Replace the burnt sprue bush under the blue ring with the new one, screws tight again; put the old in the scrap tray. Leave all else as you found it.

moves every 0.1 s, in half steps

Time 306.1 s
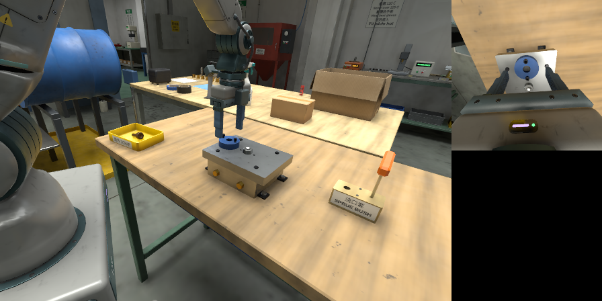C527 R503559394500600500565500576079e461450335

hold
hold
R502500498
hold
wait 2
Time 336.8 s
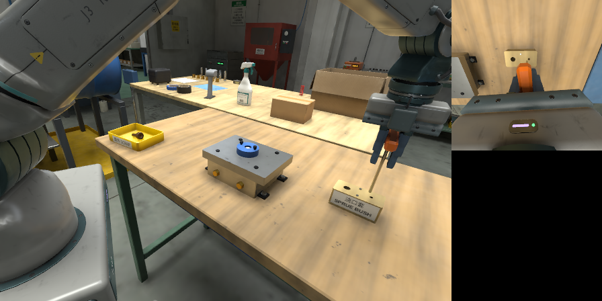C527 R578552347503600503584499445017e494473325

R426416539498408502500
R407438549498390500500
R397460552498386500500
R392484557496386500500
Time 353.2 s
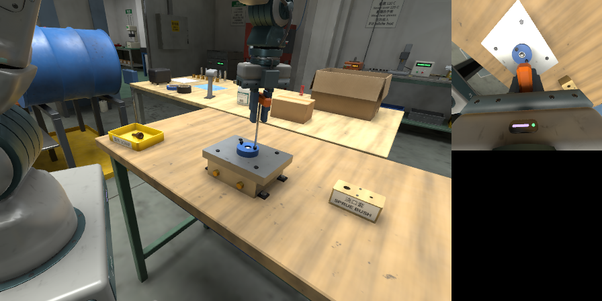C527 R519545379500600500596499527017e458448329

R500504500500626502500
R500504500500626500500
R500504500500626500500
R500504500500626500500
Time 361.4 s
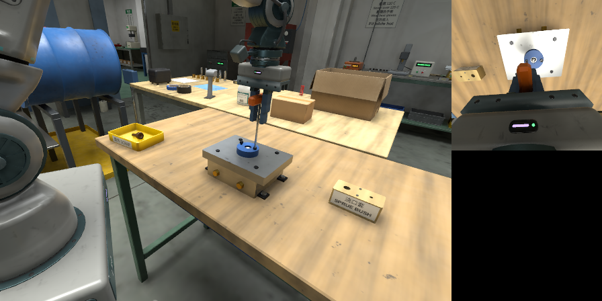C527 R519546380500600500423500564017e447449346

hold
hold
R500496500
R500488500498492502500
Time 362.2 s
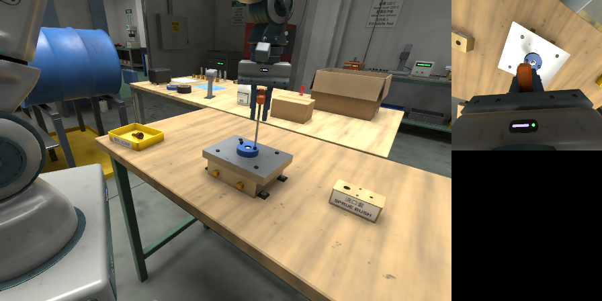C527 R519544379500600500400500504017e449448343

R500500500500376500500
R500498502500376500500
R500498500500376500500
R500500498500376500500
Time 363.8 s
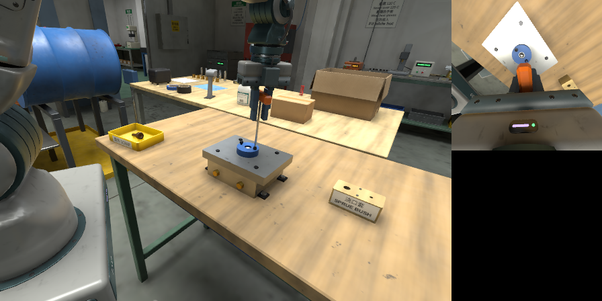C527 R520544380500600500593500536017e457447330

R500498500500376500500
R500500500500376500500
R500500500500376500500
R500500500500384500500
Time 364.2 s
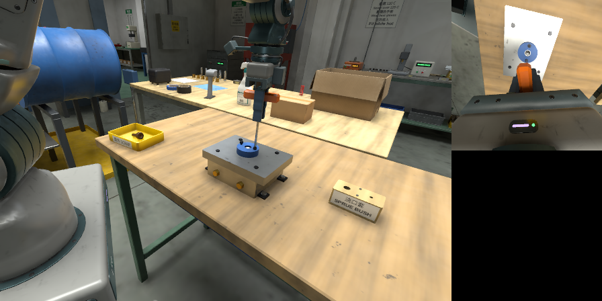C527 R520544380500600500532500595017e460448327

R500500500500424500500
hold
hold
R500500500500500500500
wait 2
R500500498
R500502498
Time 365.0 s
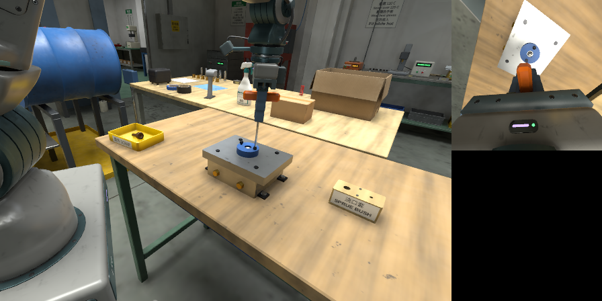C527 R520544380500600500509500600017e461448325

R500508498
R500512500500506500500
R500510500500548500500
R500504500500594500500
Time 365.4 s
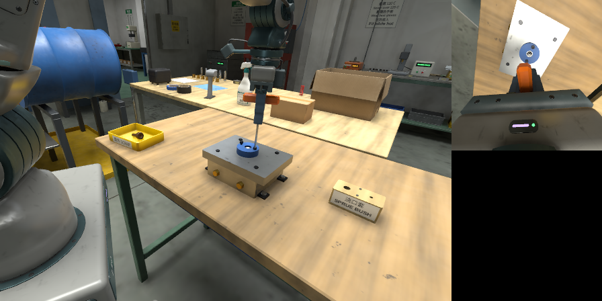C527 R520546379500600500530500595017e461448326

R500504500500620500500
R500504500500624500500
R500504500500626500500
R500504500500626500500
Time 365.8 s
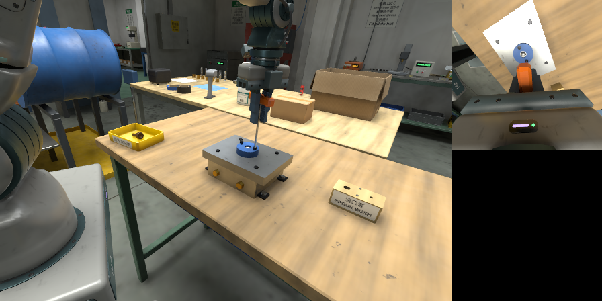C527 R520546379500600500593500537017e459448329

R500504500498626500500
R500504500500626500500
R500504500500626500500
R500504500500626500500
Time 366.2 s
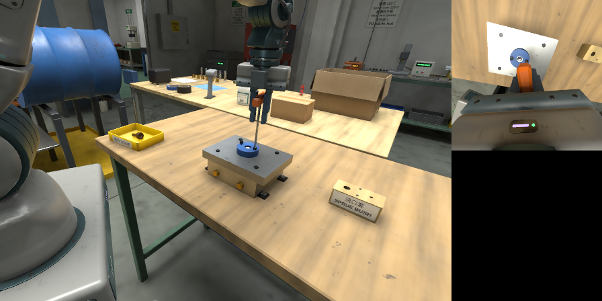C527 R519546379500600500588500452017e456447332

R500504500500626500500
R500504500500626500500
R500504500500626500500
R500504500500626500500
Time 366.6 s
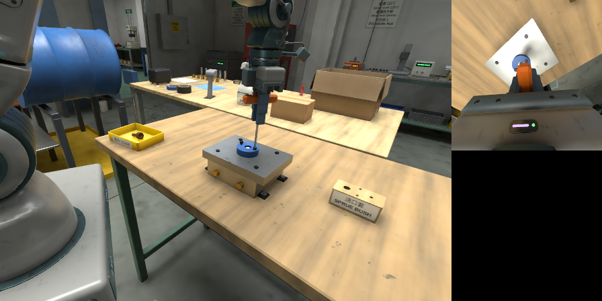C527 R519546379500600500518500402017e454447335

R500504500500626500500
R500504500500626500500
R502504500500626502500
R502504500498624500500
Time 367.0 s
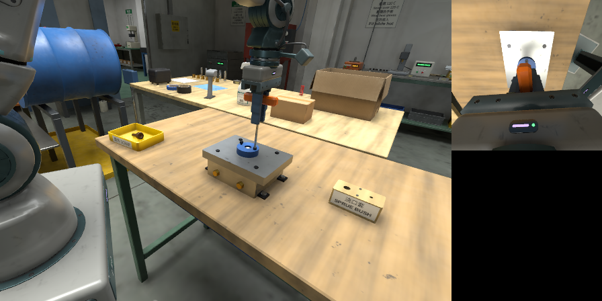C527 R519546379500600501443501417017e452447338

R502504500498624500500
R500504500498626500500
R500504498500626500500
R500504498500626500500
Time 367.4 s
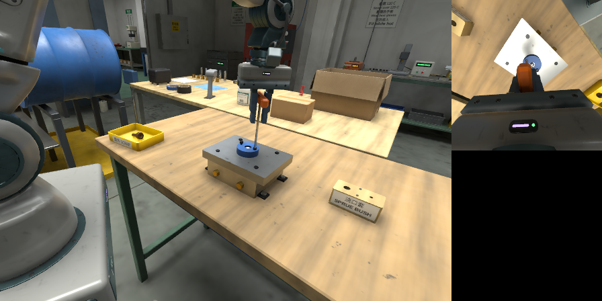C527 R519546379500600501400500502017e450448342

R500504498498626500500e485506528
R500504500498618500500
R500504500498576500500
R500504500500532500500
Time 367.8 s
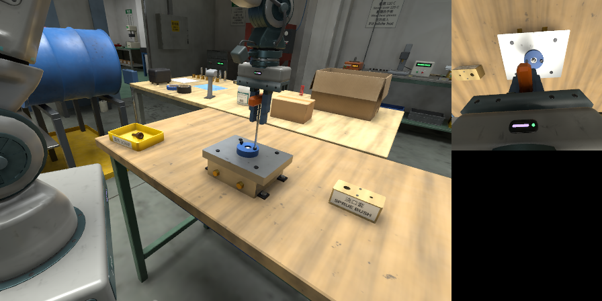C527 R519546379500600500423500563017e447449346

hold
hold
R500504500498538500500
R500504500498574500500
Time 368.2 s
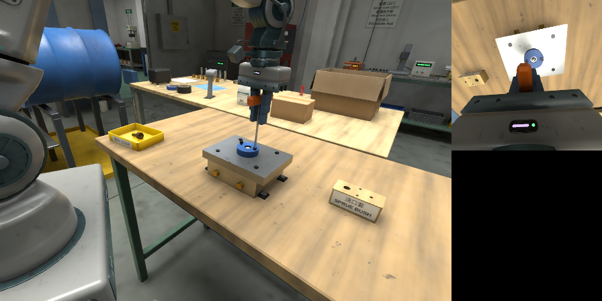C527 R519546380500600500435500576017e447449347

R500506498498578502500e481516542
R500506498500562502500e465530577
R500506498498554500500e452548606
R500504500498548500500e453562614
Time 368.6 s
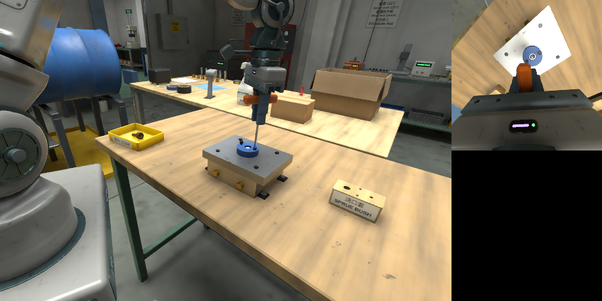C527 R519546379499600500473500596017e440454360

R502504500500532498500e469548578
hold
R502504500500506498500
hold
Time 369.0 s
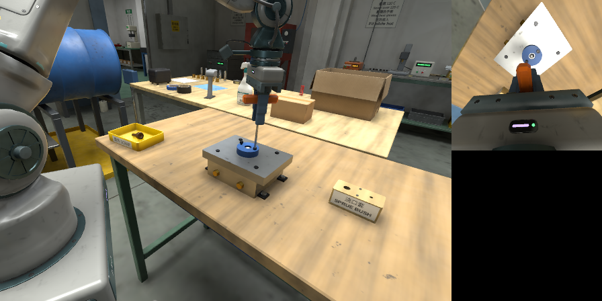C527 R519546379500600500481500598017e436460369

hold
R502504500500494500500e499508508
R502502500500486500500e496512515
R502494500500486500500
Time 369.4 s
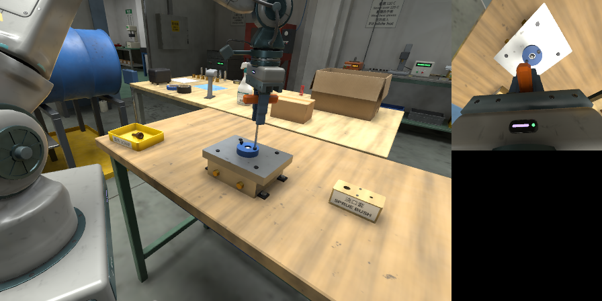C527 R519546379500600500476500597017e436461371

R500488500500486500500
R498486500502450500500
R494492503502406500500
R494496505500382500500
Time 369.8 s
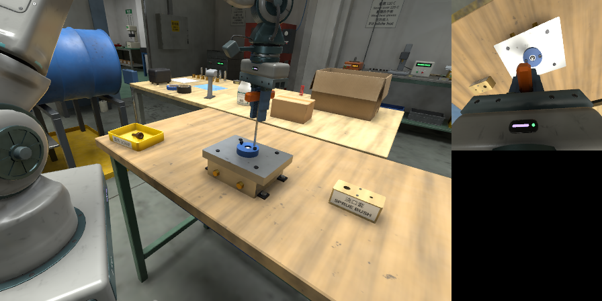C527 R519544380500600500444500583017e436458366

R494496505500378498500
R495496507500376500500
R493496505502376500500
R494498505502376500500
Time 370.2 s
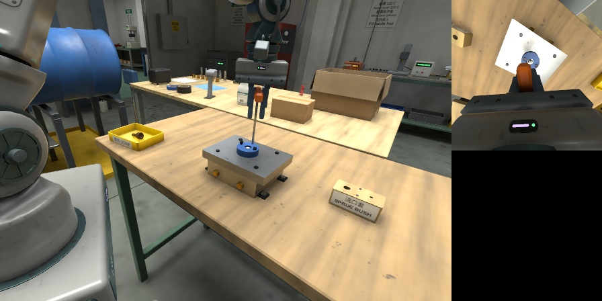C527 R518543381500600500400500498017e439452357

R493498505500376500500
R494498505500376500500
R494498505500378500500
R494498505500378500500
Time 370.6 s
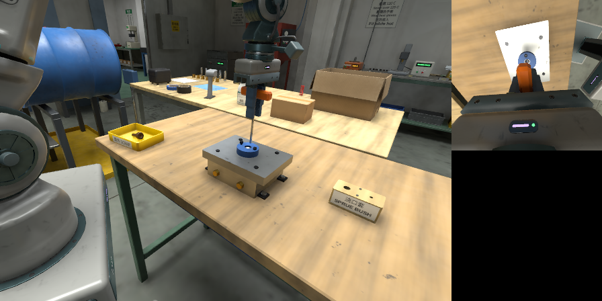C527 R516543382500600500438500422017e442449350

R493498505500376500500
R493500507500376500500
R493500505500376500500
R494498505500376500500e506496485
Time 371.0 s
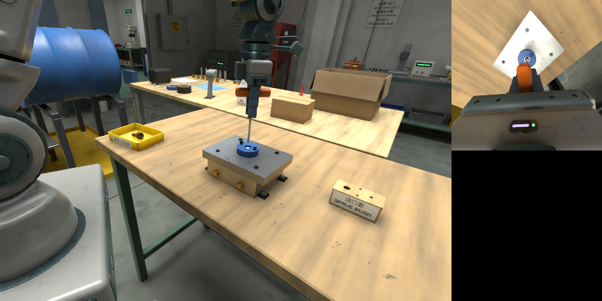C527 R515543383500600500521500402017e445448345

R494498505500376502500
R493498507500376502500
R493500505502378500500
R493500505502378500500
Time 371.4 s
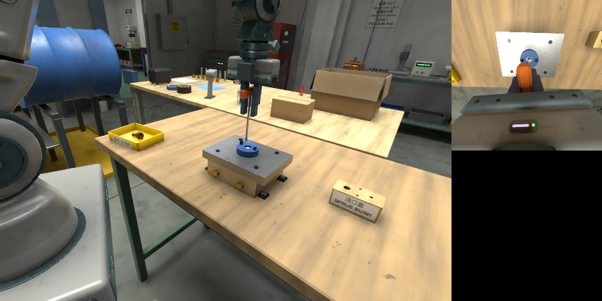C527 R513543384500600500589500454017e446447341

R493500505500376500500
R494500505500376500500
R494500505500376500500
R494500505502376500500
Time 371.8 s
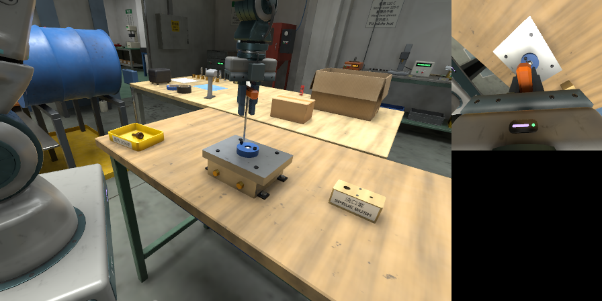C527 R512543385500600500596500529017e448446338

R494500505502376500500e503498494
R493502505502376500500
R493502507500384498500
R496500502500426498500
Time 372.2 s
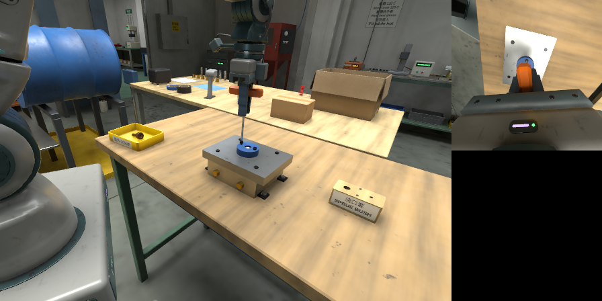C527 R511543387500600500532500595017e449446337

R500500500500470500500
hold
R500500500
hold
R500502500
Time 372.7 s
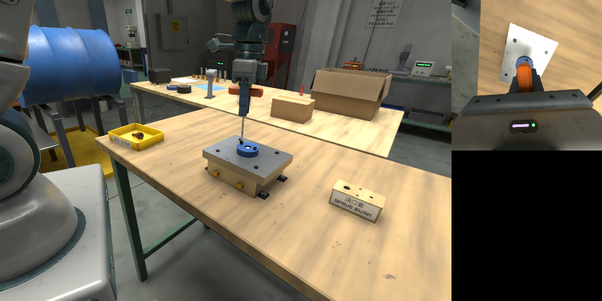C527 R511543387500600500527500596017e449446336

R500504500
R500506500
R500506500500508500500
R500504500500550500500
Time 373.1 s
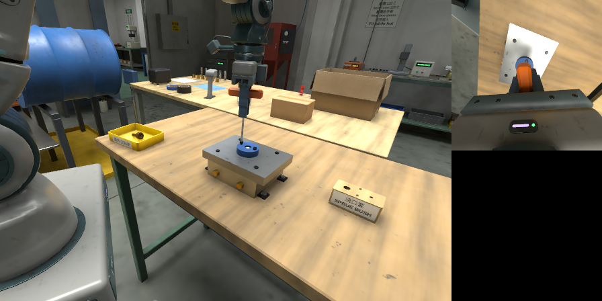C527 R511544387500600500529500596017e450446337

R500504500500594500500
R500504500500620500500
R500504500500624500500
R500504500500626500500
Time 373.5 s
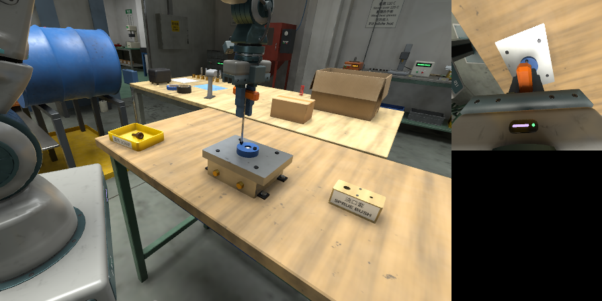C527 R511545387500600500587500550017e448446338

R500504500500626500500
R500504498500624500500e488504519
R500506500500616502500
R500506500498576502500
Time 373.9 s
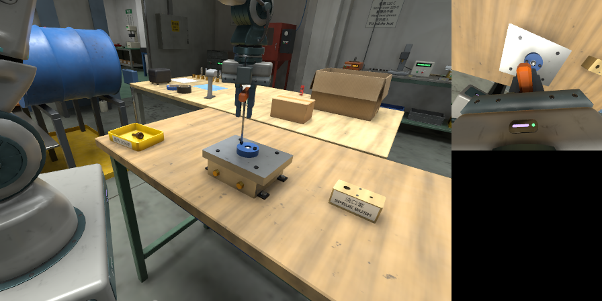C527 R511545387500600501597500475017e446447342

hold
hold
R500506498500500500500
hold
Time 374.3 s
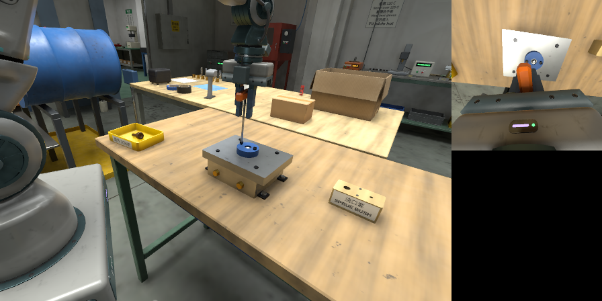C527 R511545387500600500588500453017e446447342

hold
R500506500498546500500
R500506500498594500500
R500506500500620500500
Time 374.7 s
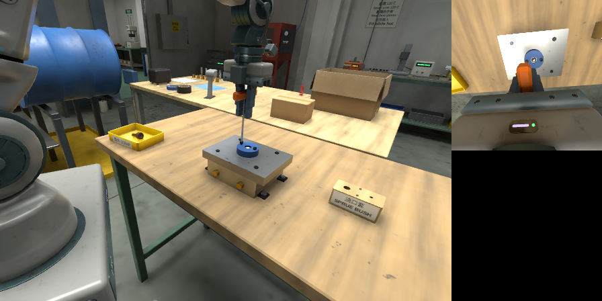C527 R511545387500600500569500428017e445447343

R500506498500622500500
R500506498500622502500e487506524
R500506500500620502500
R500506500498620500500
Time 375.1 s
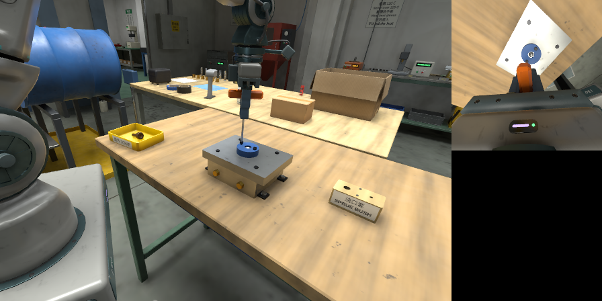C527 R511545386500600501500501400017e442448347

R500506500498622500500
R500506500500622500500
R500506498500622500500
R500506500500622500500e482514534
